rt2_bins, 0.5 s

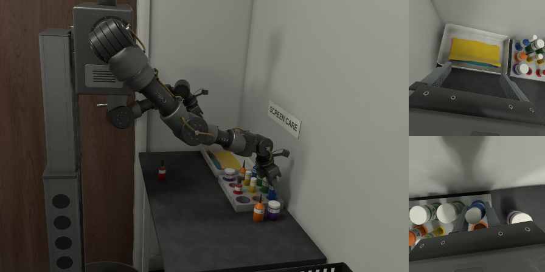R 696 -122 82, 42 7 -91, 18 -98 0, 33. L 484 278 205, 57 0 -82, 0 -100 0, 110. Base. Camera 99 -1439 797, 21 92 -34, 98 -19 7

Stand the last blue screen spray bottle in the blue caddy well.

0 128 128 117 128 128 128 189 128 128 128 128 128 128 0 128 128 128
